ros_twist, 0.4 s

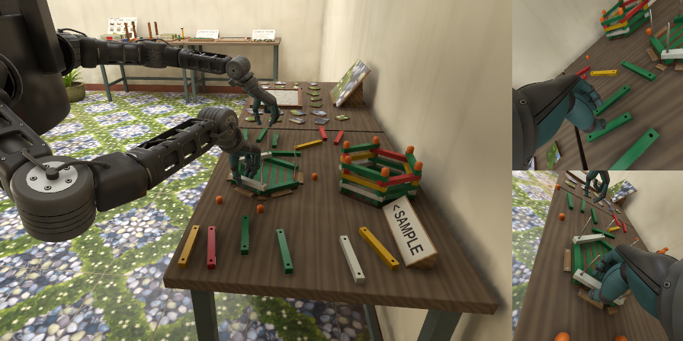R 566 -130 839, 1 1 -100, 71 71 1, 28, tips 15 25 125, 24 68 126, 6 68 126, -10 42 59. L 692 226 866, 0 0 -100, -92 40 0, 28, tips 15 -26 124, 24 -68 125, 6 -68 125, -10 -40 66. Base. Camera 482 -897 1280, 13 87 -48, 99 -16 -1

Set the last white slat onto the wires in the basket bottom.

right_twist: {linear: {x: 0.000, y: 0.000, z: 0.011}, angular: {x: 0.00, y: 0.00, z: 0.00}}
right_gripper: {position: 0.028}
right_thumb: {thumb_x: 0.000, thumb_y: 0.005, thumb_z: 0.000}
right_index: {index_x: 0.000, index_y: 0.000, index_z: 0.000}
right_middle: {middle_x: 0.000, middle_y: -0.004, middle_z: 0.000}
right_ring: {ring_x: 0.000, ring_y: -0.003, ring_z: 0.010}
left_twist: {linear: {x: 0.000, y: 0.000, z: 0.000}, angular: {x: 0.00, y: 0.00, z: 0.00}}
left_gripper: {position: 0.028}
left_thumb: {thumb_x: 0.000, thumb_y: 0.000, thumb_z: 0.000}
left_index: {index_x: 0.000, index_y: 0.000, index_z: 0.000}
left_middle: {middle_x: 0.000, middle_y: 0.000, middle_z: 0.000}
left_ring: {ring_x: 0.000, ring_y: 0.000, ring_z: 0.000}
cmd_vel: {linear: {x: 0.000, y: 0.000}, angular: {z: 0.000}}
